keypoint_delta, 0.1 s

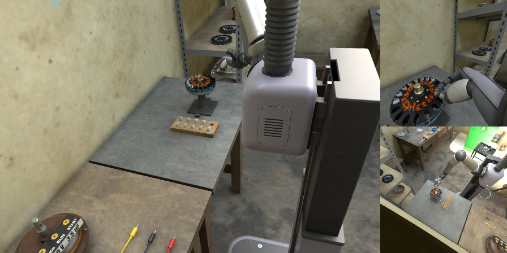R 41 605 1166, -79 62 -6, -9 -2 100, 0, tips 13 32 104, 13 49 105, 6 38 53, -8 36 47. Base. Camera 1586, -7 61 79, 99 11 0

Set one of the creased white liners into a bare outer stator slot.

R499502500t501508498i501493498m500500501r500500500 B500500500
